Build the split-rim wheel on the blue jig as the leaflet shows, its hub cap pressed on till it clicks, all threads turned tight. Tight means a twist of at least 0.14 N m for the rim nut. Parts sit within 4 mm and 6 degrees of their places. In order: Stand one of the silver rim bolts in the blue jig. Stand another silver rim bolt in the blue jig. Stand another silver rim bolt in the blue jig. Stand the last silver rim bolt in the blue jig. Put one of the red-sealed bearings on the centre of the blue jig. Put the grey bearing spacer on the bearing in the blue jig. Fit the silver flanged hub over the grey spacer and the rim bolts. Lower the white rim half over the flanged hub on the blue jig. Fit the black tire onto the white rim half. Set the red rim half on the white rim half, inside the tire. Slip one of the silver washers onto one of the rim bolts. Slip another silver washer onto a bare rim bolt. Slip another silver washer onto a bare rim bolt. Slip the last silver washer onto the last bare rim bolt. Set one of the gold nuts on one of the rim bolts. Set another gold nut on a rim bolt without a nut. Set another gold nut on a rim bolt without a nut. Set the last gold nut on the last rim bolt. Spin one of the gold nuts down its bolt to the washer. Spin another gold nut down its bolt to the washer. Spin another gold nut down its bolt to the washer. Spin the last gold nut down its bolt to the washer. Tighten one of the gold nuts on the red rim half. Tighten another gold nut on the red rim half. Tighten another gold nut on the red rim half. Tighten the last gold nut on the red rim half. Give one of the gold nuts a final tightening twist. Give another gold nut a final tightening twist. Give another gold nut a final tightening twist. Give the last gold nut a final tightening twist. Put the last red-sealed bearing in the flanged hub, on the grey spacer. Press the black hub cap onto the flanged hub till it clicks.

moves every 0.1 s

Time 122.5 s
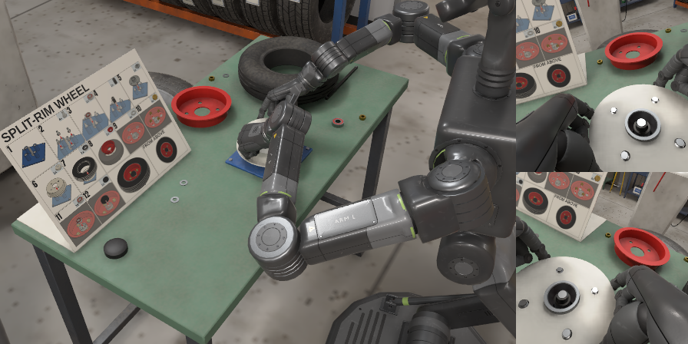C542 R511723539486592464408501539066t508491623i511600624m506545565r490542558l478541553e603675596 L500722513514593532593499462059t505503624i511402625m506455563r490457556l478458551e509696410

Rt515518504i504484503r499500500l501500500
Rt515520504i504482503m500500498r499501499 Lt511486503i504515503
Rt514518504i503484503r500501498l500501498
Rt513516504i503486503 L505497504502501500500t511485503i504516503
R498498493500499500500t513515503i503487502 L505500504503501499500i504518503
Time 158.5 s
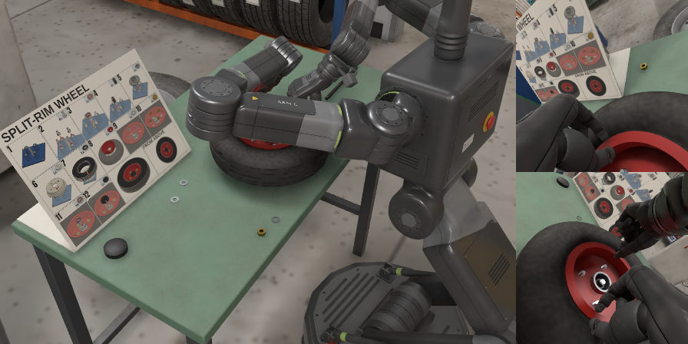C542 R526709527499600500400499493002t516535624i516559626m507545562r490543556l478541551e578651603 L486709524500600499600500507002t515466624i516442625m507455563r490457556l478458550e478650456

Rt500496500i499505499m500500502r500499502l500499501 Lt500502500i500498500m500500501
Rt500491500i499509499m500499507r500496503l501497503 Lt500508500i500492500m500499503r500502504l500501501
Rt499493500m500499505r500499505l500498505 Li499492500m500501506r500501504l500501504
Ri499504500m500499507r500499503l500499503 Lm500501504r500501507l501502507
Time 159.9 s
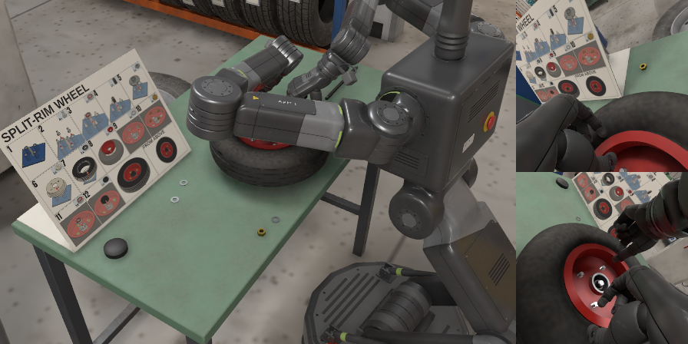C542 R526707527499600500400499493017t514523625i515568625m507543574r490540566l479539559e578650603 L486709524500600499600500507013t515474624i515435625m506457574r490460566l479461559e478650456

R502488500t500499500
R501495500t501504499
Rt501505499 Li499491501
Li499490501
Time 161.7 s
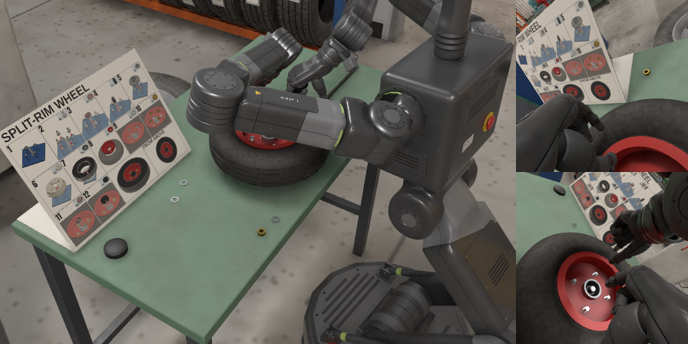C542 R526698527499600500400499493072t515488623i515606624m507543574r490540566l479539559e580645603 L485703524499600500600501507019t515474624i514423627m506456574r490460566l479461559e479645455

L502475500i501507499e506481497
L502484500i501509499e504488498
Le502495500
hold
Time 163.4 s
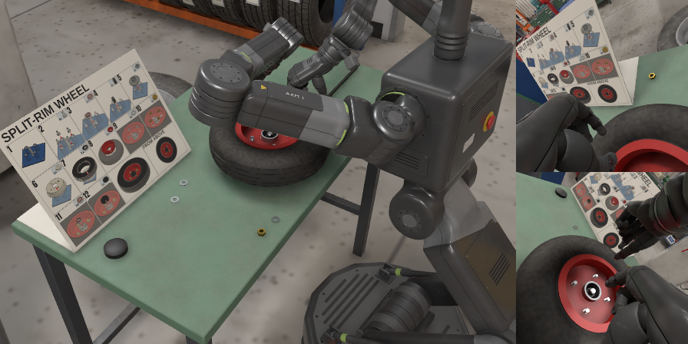C542 R526698525499600500400499491072t515488623i515606624m507543574r490540566l479539559e579644602 L485698521499600499600501509014t515474624i515432626m506457574r490460566l479461559e481640452

B491513540
B488518553
B486521562
B485523568
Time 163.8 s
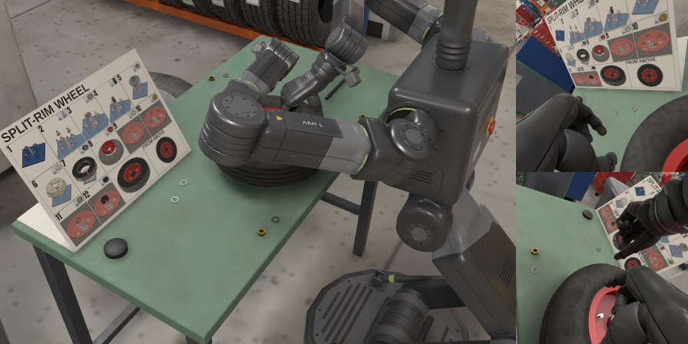C542 R521698506499600500403499477072t515488623i515606624m507543574r490540566l479539559e562644589 L482697496499600499597501523014t515474624i515432626m506457574r490460566l479461559e488640426

B485524571
B485523571
B485521565
B487519556
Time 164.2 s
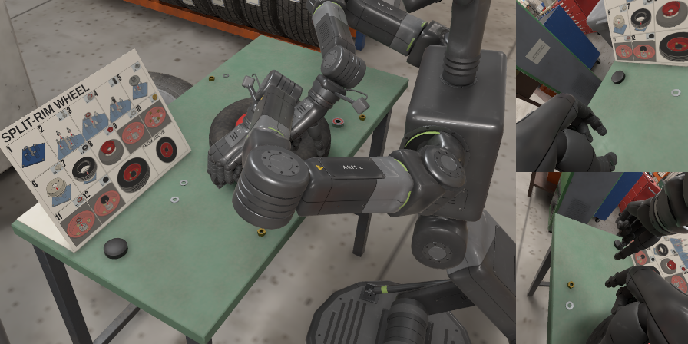C542 R520698476500600500410500457072t515488623i515606624m507543574r490540566l479539559e543644567 L483698459500600500591500543014t515474624i515432626m506457574r490460566l479461559e504640393

B490516546
B493511533
B497505516
hold
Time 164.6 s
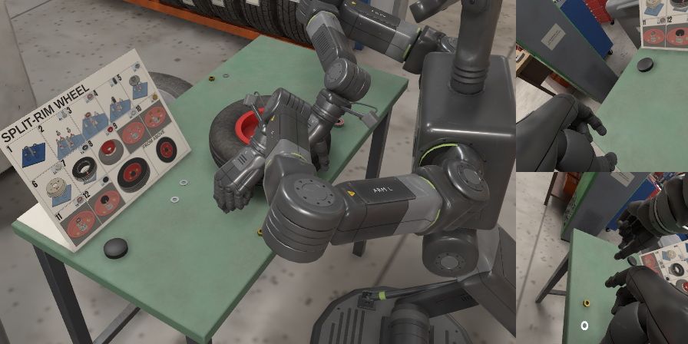C542 R522698462499600500414499448072t515488623i515606624m507543574r490540566l479539559e535644555 L487698441500600500586501552014t515474624i515432626m506457574r490460566l479461559e514640378

hold
hold
hold
hold
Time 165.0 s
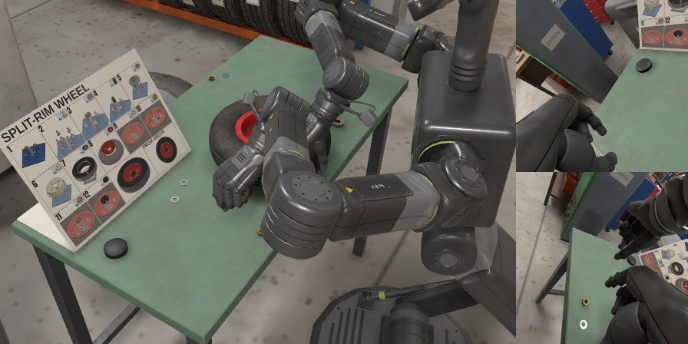C542 R521698463500600500414499448072t515488623i515606624m507543574r490540566l479539559e535644555 L486698442500600499586501551014t515474624i515432626m506457574r490460566l479461559e514640378

hold
hold
hold
hold
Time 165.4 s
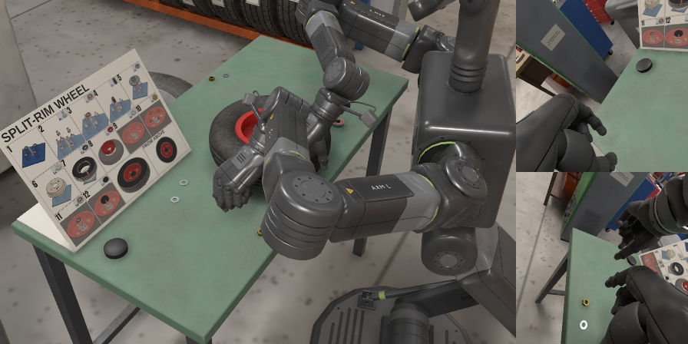C542 R521698463499600500414499448072t515488623i515606624m507543574r490540566l479539559e535644555 L487698442500600499586501551014t515474624i515432626m506457574r490460566l479461559e514640378

hold
R496496502500502500500t500504501i500496501 L496493492500504500500
R489495504500505500500 L491488483500509500500
R482499506500507500500i500497501 L485490473500513500500
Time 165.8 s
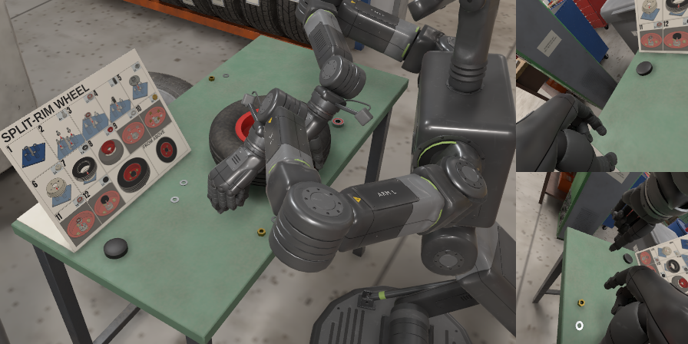C542 R518697464500600500412499452067t515491624i515602625m507543574r490540566l479539559e535644555 L484695437500600499590500544014t515474624i515432626m506457574r490460566l479461559e517640373

R479507507500508500500t500504501i500496501 L483496467500516500500
R477511508500509500500i500497501 L483500461500517500500
R477511508500509500500t500505500i500496500 L487500458500517501500
R477511508500509501500t500505501i500495501 L493500455500518501500
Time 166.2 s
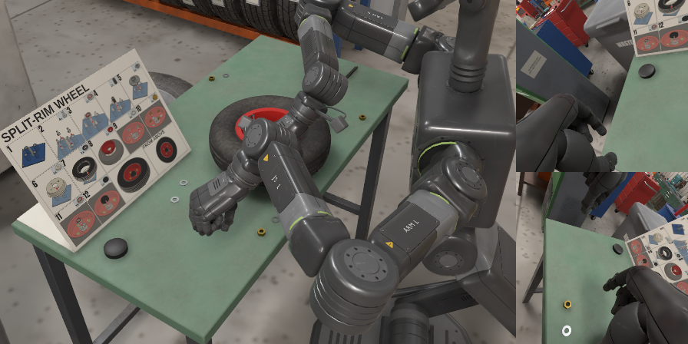C542 R508701467500600500407500464059t515496624i515597626m507543574r490540566l479539559e534647556 L477695420500600499598500521014t515474624i515432626m506457574r490460566l479461559e530649355

R478511508500509501500t500513502i500487502m500500498r500500498l500501499 L501499454500518500500
R477511509500509501500t500503500i500497500m499500500r499500500l500500501 L508499453500517500500
R477511509500510500500t500509501i500492501m500500499r500500499l500500499 L514499455500516500500
R477511508500510500500t500495499i500506499m500500501r500500501l500500501 L518500461500516501500
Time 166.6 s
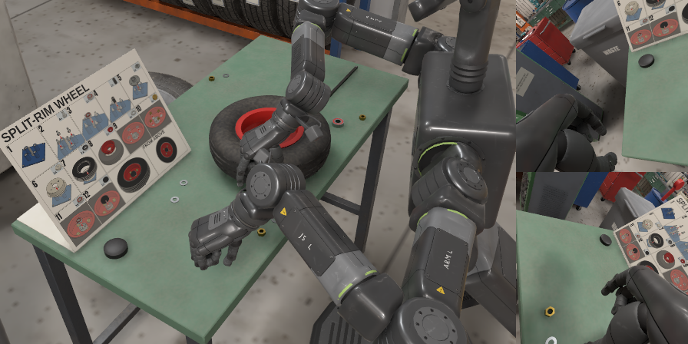C542 R499706470500600500403500475049t515503625i515590627m506543573r490540565l478539559e533650555 L479695403500600500600500500014t515474624i515432626m506457574r490460566l479461559e550661341

R477511508500509500500t500500499i500501499m500500501 L519500467500517501500
R477510508500508501500t500498499i500503499 L518500473500516500500
R477510508500509501500t500501499i500497498 L515499478500513500500e529521496
R477511508500509500500t500502497i500497497 L510499487
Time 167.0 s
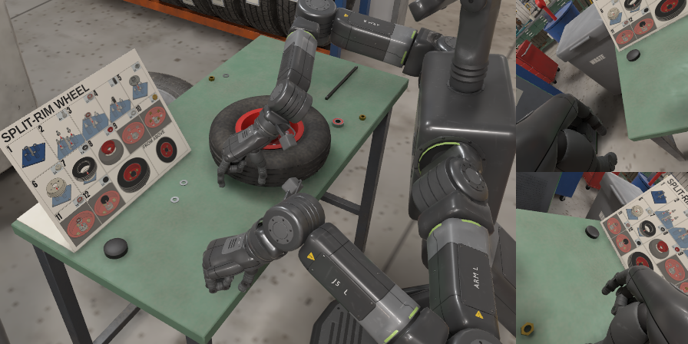C542 R489711473500600500401500488050t515503625i515591626m506543574r490540566l478539560e532653553 L486696391499600500597501478014t515474624i515432626m506457574r490460566l479461559e567671336

R476511508499509500500t500504495i500496495 L504499496500503500500
R476511508499509501500t500505493i500496492 L501500501499501499500
R477512508500509501500t500504494i500496493
R477511508500509500500t500506491i500496493
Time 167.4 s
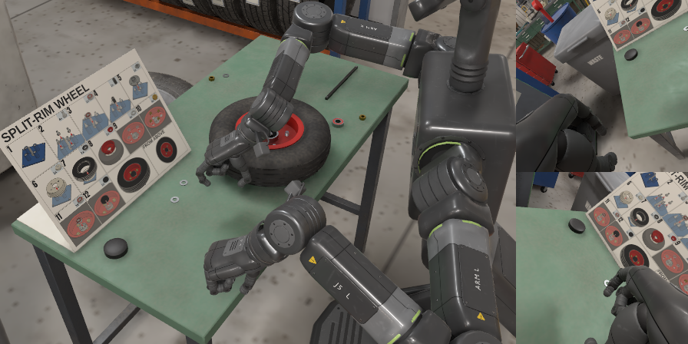C542 R478717476500600500400500503039t515509617i516584616m506543574r490540566l478539560e531657551 L487696390500600500597500475014t515474624i515432626m506457574r490460566l479461559e568672336

R476511508500509500500t500506496i500496500
R477511508500509500500t500514497i501487498m500500498r500500498l501500498 L501498500
R477511509500509501500t500503494i500497493m500500501r500500501l501500500
R477510508500509501500t501500494m500500501r500500501
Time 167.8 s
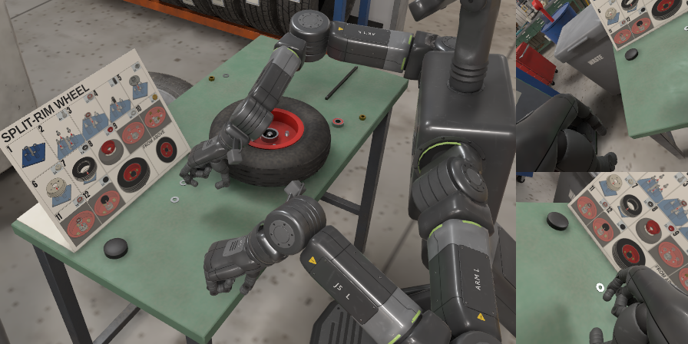C542 R467722479500600500401500516026t515519609i516575610m506543574r490540566l479539559e529660547 L487696389500600500597500475014t515474624i515432626m506457574r490460566l479461559e568672336

R477511508500509500500i500503495r500500501l500500501
R477510508500509500500t501502499i501498499 L501499501
R477510508500509501500t501504499i501496500
R477511508500509501500t500505499i500495500
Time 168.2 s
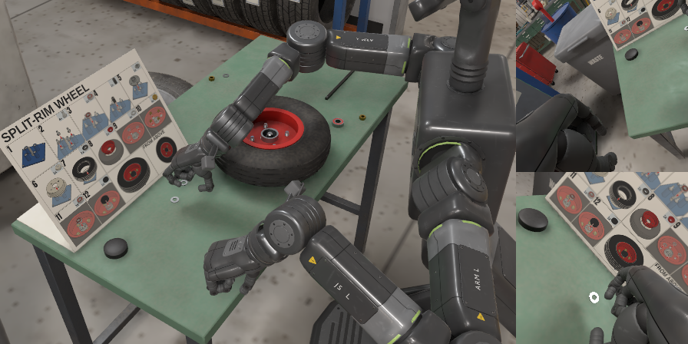C542 R457726482500600500404500529024t517520607i517574608m506543575r490540566l479539560e527664541 L487696389500600500597500475014t515474624i515432626m506457574r490460566l479461559e568672336

R477511508500509501500t500504500i500495500e497516482
R478510507500509501500i500495500e498521481
R481509507500508501500i500496500e498520481
R489505505500505500500t500501500i500497500e499512487
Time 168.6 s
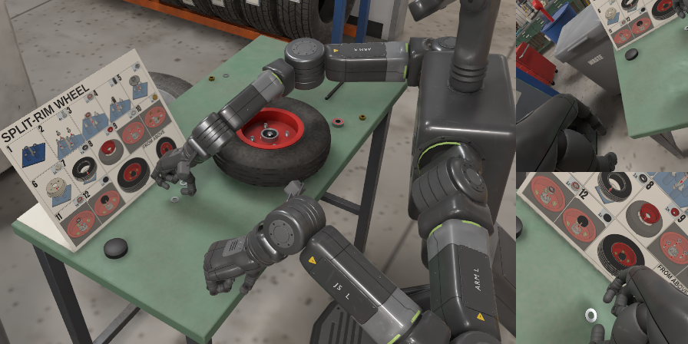C542 R448731485500600500408500540018t516523607i517569608m506543575r490540566l479539560e526671533 L487696389500600500597500475014t515474624i515432626m506457574r490460566l479461559e568672336

Rt500503500
Rt501503499i501496499m500500499r500500499l500500499
R501498501500500501500t501507497i501492497m500500497r500500497l500500497
Rt500499500i500500499m500501500r499500500l501500500
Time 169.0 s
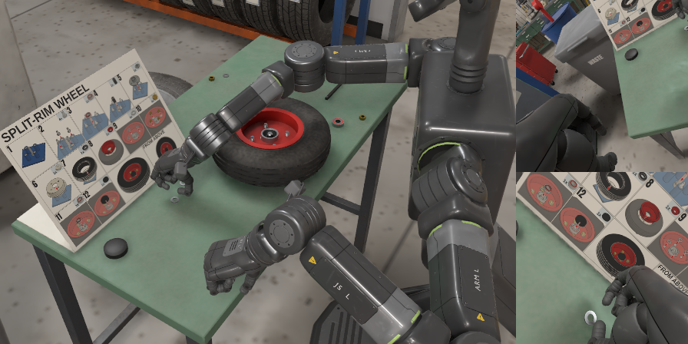C542 R448731485500600500409500541010t517528605i518563606m506543572r490540564l479539558e526673532 L487696390500600500597500475014t515474624i515432626m506457574r490460566l479461559e568673336

R501505501t500499501i499503501m500500501r500500501l500500501
R501516501e501516496
R501521501e502521496
R501516501i500501500e501515496
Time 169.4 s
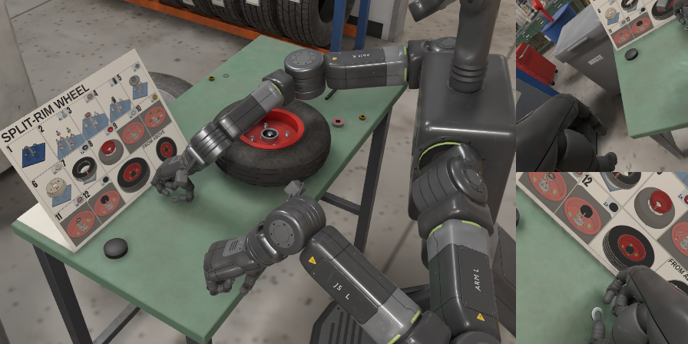C542 R448738485500600500409500541014t517526607i517567608m506544574r490540566l478539559e527678532 L487696389500600500597500475014t515474624i515432626m506457574r490460566l479461559e568673336

R500508501
hold
hold
R501500501t500503500i500498501
Rt500505500i500496501
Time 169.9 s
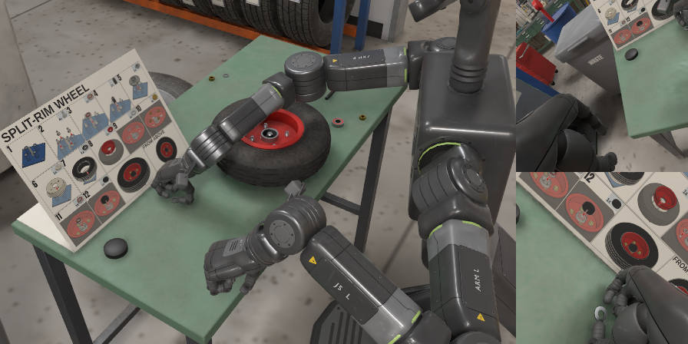C542 R448739485500600500409500541014t517526606i517567607m506544574r490540566l478539559e527679531 L487696389500600500597500475014t515474624i515432626m506457574r490460566l479461559e568673336

Ri500496501
Ri501495500
hold
Rt500502500
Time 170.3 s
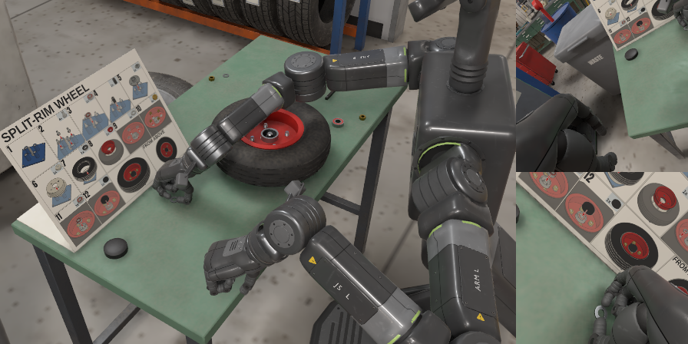C542 R447739485499600500409500541007t517531606i518562607m506543574r490540566l478539559e527679531 L487696390500600500597500475014t515474624i515432626m506457574r490460566l479461559e568673336

Rt501500499i500498499
Rt501506497i501493497m500500498r500500498l501500498
Rt501511494i502488493m500500497r500500497
Ri502488494m500500497r500500497l501500497
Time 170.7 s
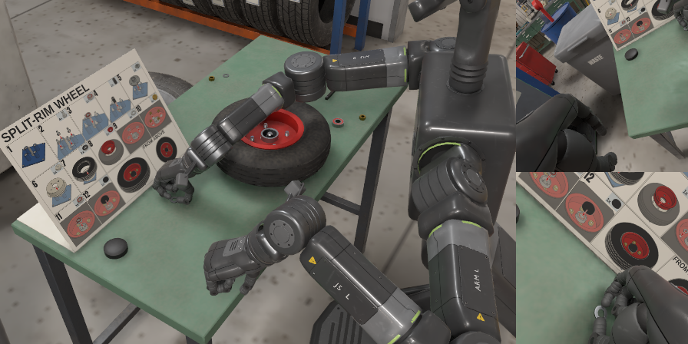C542 R447739485499600500409500541006t518531606i518561607m506543573r490540565l479539558e527679531 L487696389500600500597500475014t515474624i515432626m506457574r490460566l479461559e568673336

Rm500500497r500500497
Rt501510495i502489495m500500497r500500497l501500498
Rt501509496i502490496m500500497r500500497l500500498
Rt501508496m500500497r500500497l500500498
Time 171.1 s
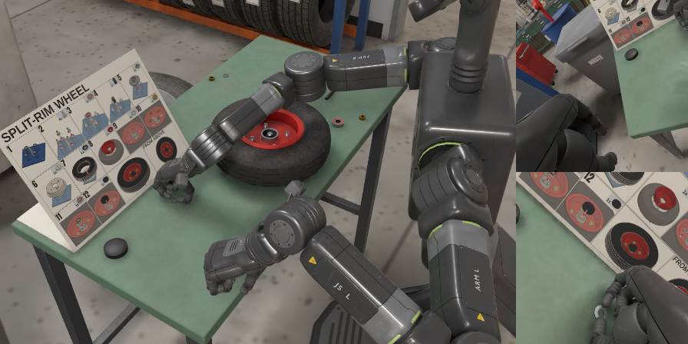C542 R448739485499600500409500541006t518531606i518561607m506544568r490540561l479539555e527679531 L487696389500600500597500475014t515474624i515432626m506457574r490460566l479461559e568673336

R501491501t500507496i501491496m500500497l500500498
R501474501t500506497i501492497m500500497r500501497l500501498
R503457502t500505497i501493497m500500497l500501498
R507449505i501494497m500501498
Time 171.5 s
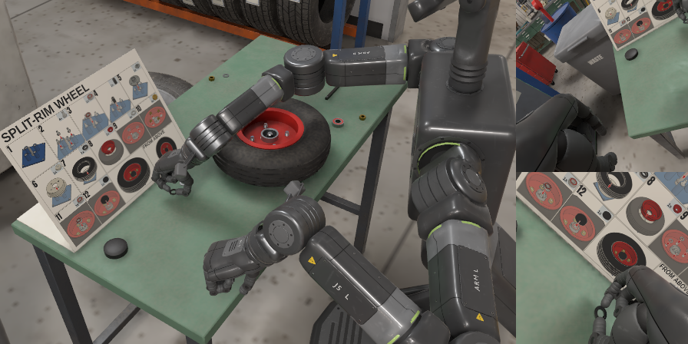C542 R447732485499600500409500541006t518531607i518561608m506544565r490540558l479540553e527674533 L487696389500600500597500475014t515474624i515432626m506457574r490460566l479461559e568673336

R512453509500504500500t500504498r499501499l500501499
R517465514500510500500t500503498i501495498m500501499
R522477517500515500500i501496498r500502500
R525485521500518499500t500502498m500500501l500500501
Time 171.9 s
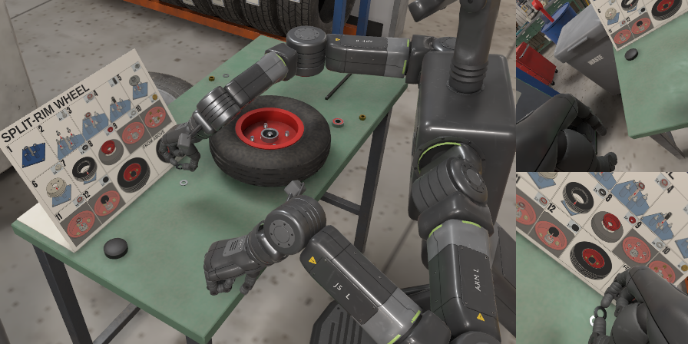C542 R454715490499600500414499551007t518531607i518561608m506545563r490542557l478541551e527666540 L487696390500600500597500475014t515474624i515432626m506457574r490460566l479461559e568673336

R528488524500519499500m500500502r500501501
R530491525500519499500m500500503r500500501e504499517
R531492524500519500500r500499502l501500501e504496516
R531492524500519500500t499501499m500499502e505487516
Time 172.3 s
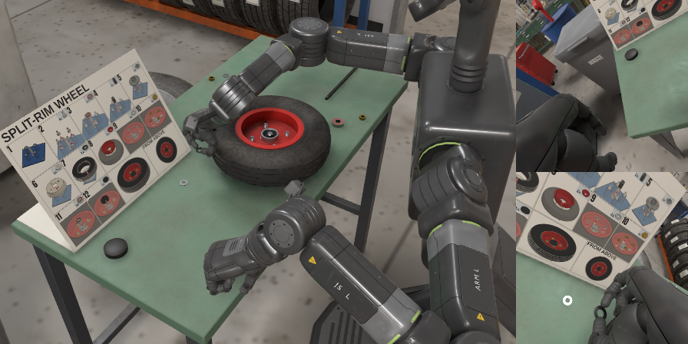C542 R466711500499600500431499573006t518531607i518561608m506545566r490542558l478541553e529664548 L487696390500600500597500475014t515474624i515432626m506457574r490460566l479461559e568673336

R531492525500519499500l501499501e506478515
R531492526500519499500i500497498e508473515
R531492526500519499500e509474515
R531492525500519499500t500502498i501496498e511473515
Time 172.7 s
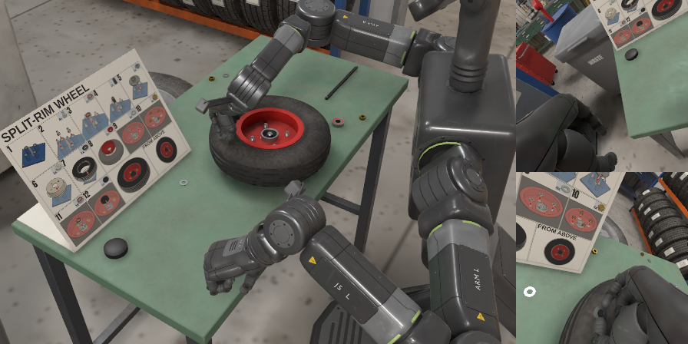C542 R478707510498600500453499588006t517531607i518561608m506544567r490542559l479540554e533654555 L487696389500600500597500475014t515474624i515432626m506457574r490460566l479461559e568673336

R530493525500519499500e511472512
R529494524500519499500t500503498m500501499r500500499l500501499e511473511
R527502522500518499500m500501498e511478509
R524511519500515499500r499501498e509480505
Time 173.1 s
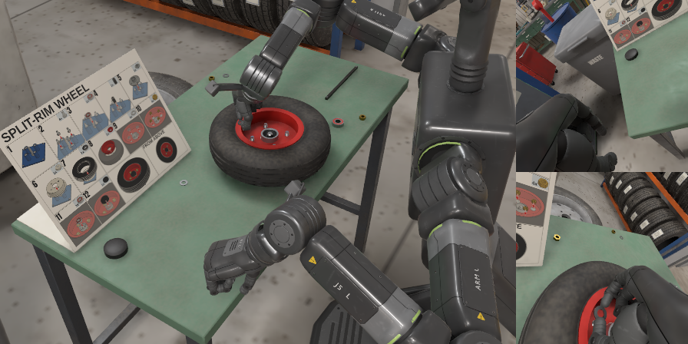C542 R490706520498600500478499597006t517531607i518561608m506545566r490542558l479541553e538643560 L487695390500600500597500475014t515474624i515432626m506457574r490460566l479461559e568672336

R518524515500510499500e504489500
R509532508500505499500e498500496
R503529503e495508496
R501514501e497507499
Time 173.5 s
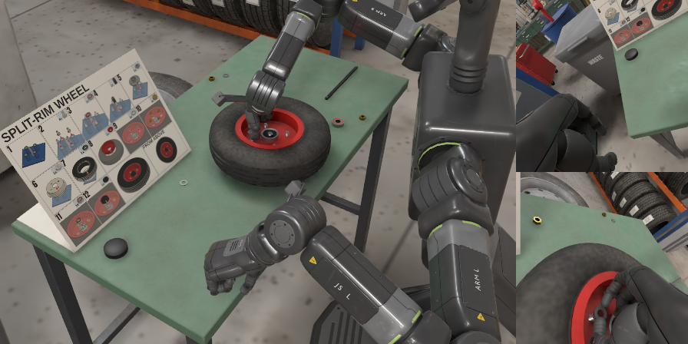C542 R495717524499600500487500599007t517531607i518561608m506545565r490542557l478541552e538642560 L487696389500600500597500475014t515474624i515432626m506457574r490460566l479461559e568673336

hold
R501500501
hold
hold
hold
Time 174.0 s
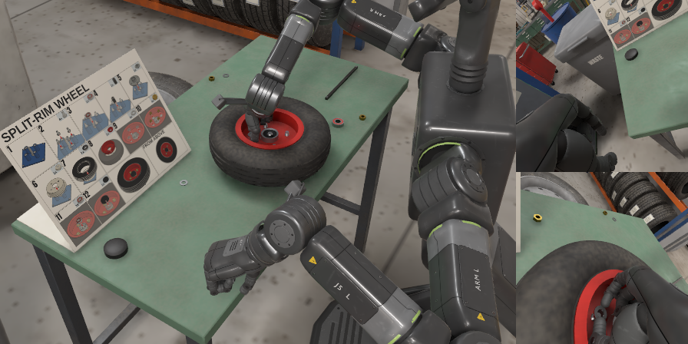C542 R495718524500600500487500599007t517531607i518561608m506545565r490542557l478541552e538643560 L487696389500600500597500475014t515474624i515432626m506457574r490460566l479461559e568673336

R499499501
R499499500
hold
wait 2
R502500501
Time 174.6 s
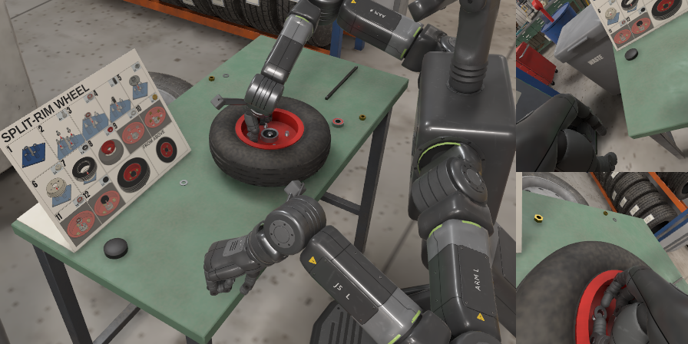C542 R494718523500600500487500599007t517531607i518561608m506545565r490542557l478541552e537643560 L487696389500600500597500475014t515474624i515432626m506457574r490460566l479461559e568673336

R504501502
hold
hold
hold
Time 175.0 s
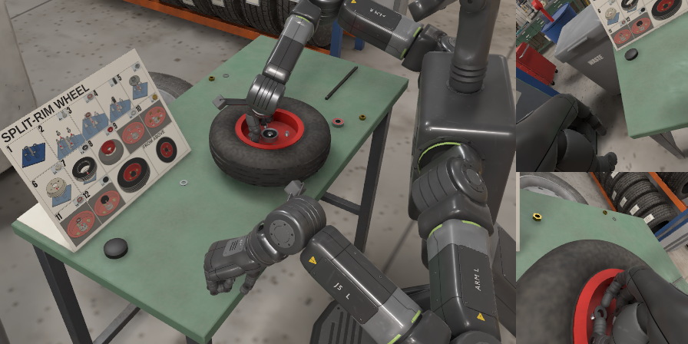C542 R495719524499600500487500599007t517531607i518561608m506545565r490542557l478541552e538643561 L487696390500600500597500475014t515474624i515432626m506457574r490460566l479461559e568673336

R501501500
R501503500499499499500
R501504500
R500503501500500500500
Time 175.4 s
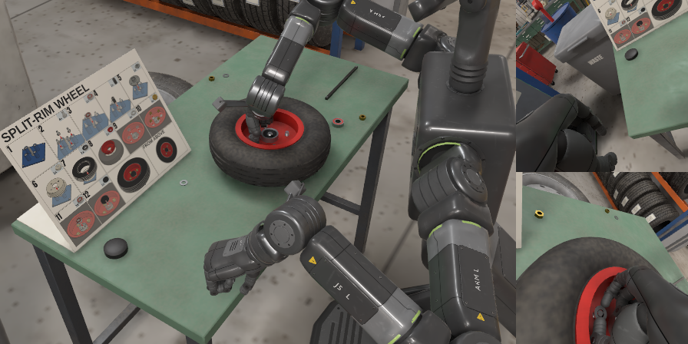C542 R495720524500600500486501599007t517531607i518561608m506545565r490542557l478541552e537644561 L487696389500600500597500475014t515474624i515432626m506457574r490460566l479461559e568673336

hold
hold
hold
Rt500501499i500498499
Rt500499500i500499500
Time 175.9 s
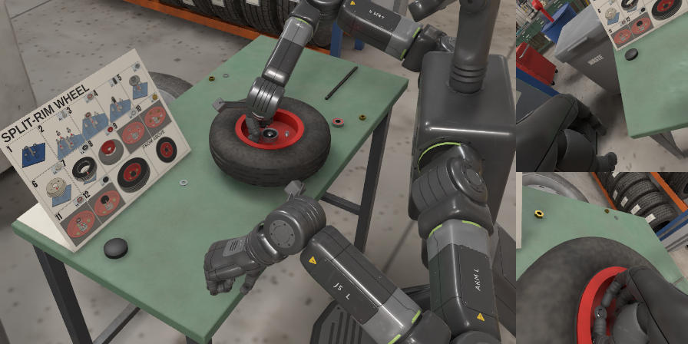C542 R495720524500600500486500599007t517531607i518561608m506545565r490542557l478541552e537644560 L487696389500600500597500475014t515474624i515432626m506457574r490460566l479461559e568673336

Ri500501500
Rt500498500i500502500
Ri500503500m500500501r500499501l500500501
Rm500499505r500500503
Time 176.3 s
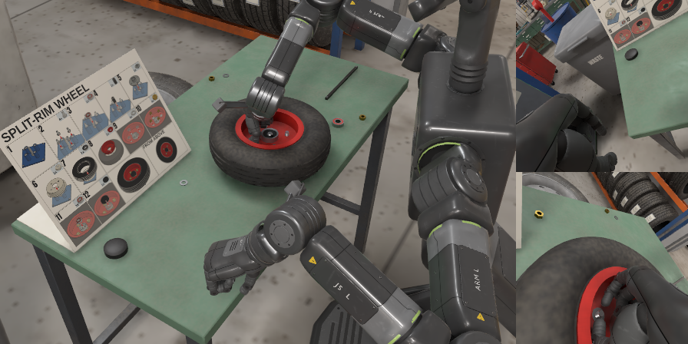C542 R495720524500600500486500599009t517529607i518563608m506545565r490542558l478541553e537644560 L487696389500600500597500475014t515474624i515432626m506457574r490460566l479461559e568673336

Ri499501500m500499507r500500504l501497503
Ri499501500r500500504l501498504
Rm500500504r500500503
Rr500500502
Rm500500502r500500502l500500502
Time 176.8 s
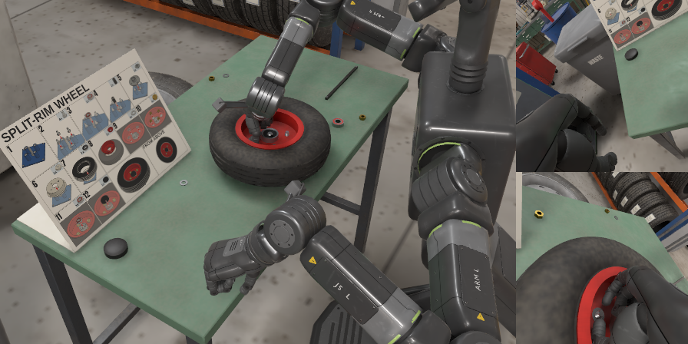C542 R495720524500600500486500599010t517529607i517565608m506543574r490542564l479539558e537644560 L487696389500600500597500475014t515474624i515432626m506457574r490460566l479461559e568673336

hold
Rr500499501l500500502
R501496500r500499501
R502481498
R502466496500499500500r500499501e507475496
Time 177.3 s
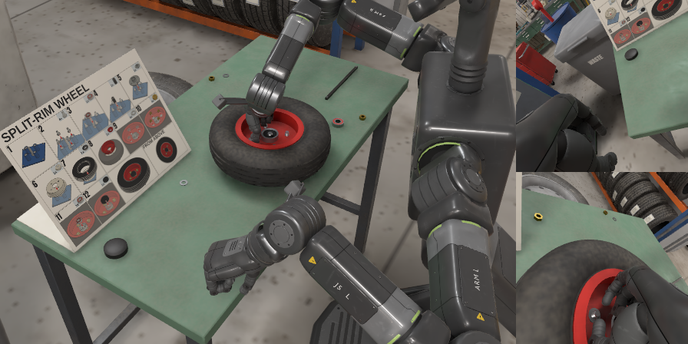C542 R495716523500600500486500599010t517529607i517565608m506543574r490541565l478539559e538643560 L487696390500600500597500475014t515474624i515432626m506457574r490460566l479461559e568673336

R503467491500493500500e508470492
R505478485500487500500e506476491
R506489482500483500500
R505494480500482500500
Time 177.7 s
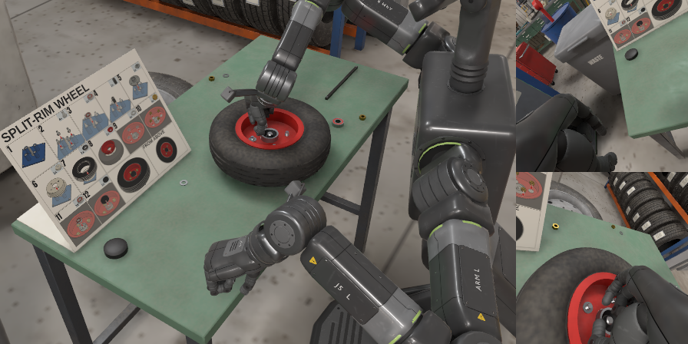C542 R497707516500600500468500595010t517529607i517565608m506543574r490540566l478539559e540633558 L487696389500600500597500475014t515474624i515432626m506457574r490460566l479461559e568673336

R506499479500481500500
R506500478500481500500t500499500i500501500
R507500477500480500500
R507501477500481500500
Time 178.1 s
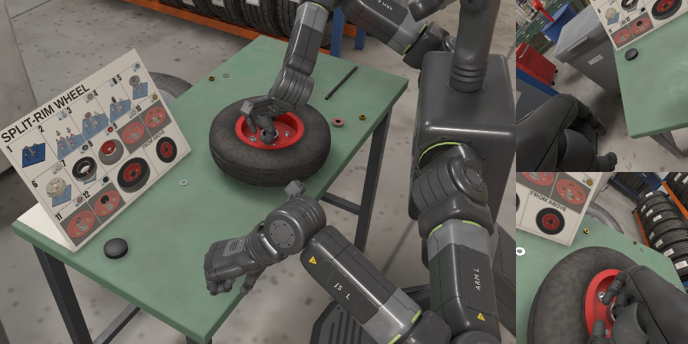C542 R499708507500600501443500582011t517528607i517566608m506543574r490540566l478539559e540632555 L487696389500600500597500475014t515474624i515432626m506457574r490460566l479461559e568673336

R506501477499481500500
R506501478499481500500
R506501478500481500500
R507501477500481500500t500499500
